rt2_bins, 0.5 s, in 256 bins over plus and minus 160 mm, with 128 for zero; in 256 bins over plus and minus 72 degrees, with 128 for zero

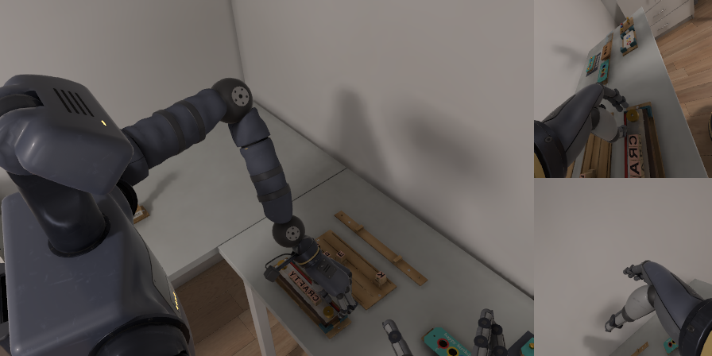R 420 -277 1304, 50 87 3, 85 -50 20, 96, tips 15 -12 123, 21 106 124, 4 106 125, -13 107 122, -28 104 102. L 453 55 868, 4 -4 -100, -49 87 -6, 30, tips 2 -25 123, 23 -70 125, 6 -70 125, -10 -41 65, -22 -39 58. Camera 145 -516 1878, 24 70 -67, 90 -42 -12

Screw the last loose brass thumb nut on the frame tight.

0 128 128 128 128 128 128 0 128 128 128 128 128 128 128 128 128 128 128 128 128 128 128 128 128 128 128 128 217 171 134 129 128 128 128 128 128 128 128 128 128 128 128 128 128
